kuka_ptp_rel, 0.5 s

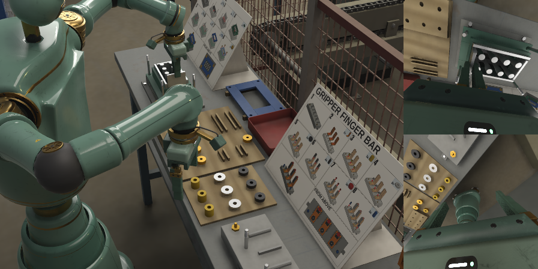R joints 121 49 -105 104 -109 109 -152, 472 -245 220, 0 -1 -100, -17 -98 1, 110. L joints 87 84 -80 125 123 -109 -79, 366 380 126, 1 0 -100, -41 91 -1, 7. Torso joints 329. Base. Camera 607 -1144 1041, -8 79 -61, 100 9 -2

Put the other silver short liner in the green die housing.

R: PTP_REL {A1 -0.01, A2 -0.04, A3 0.00, A4 -0.05, A5 0.00, A6 0.00, A7 -0.01}
L: PTP_REL {A1 -1.79, A2 -0.13, A3 -0.68, A4 -0.15, A5 -2.87, A6 2.63, A7 -1.26}
L: GRIP(0.4)
